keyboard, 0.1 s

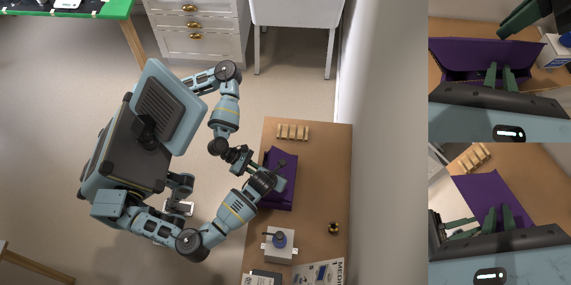R 61 1456 635, 33 81 48, 83 0 -56, 16. L -7 1495 664, 77 52 -37, -44 2 -90, 16. Base. Camera 1615, -11 87 48, 99 13 0

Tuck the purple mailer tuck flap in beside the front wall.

-
